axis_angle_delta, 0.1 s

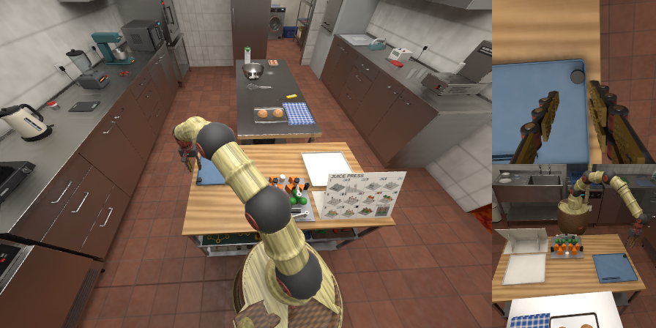R 742 188 985, 0 0 -100, 40 92 0, 41. Base. Camera 51 163 1791, 57 -26 -78, -42 -91 1

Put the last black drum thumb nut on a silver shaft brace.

position: 0.7 0.7 -3.6; rotation: 0.16 -0.25 0.96 1.7
base: 0.0 0.0 0.0
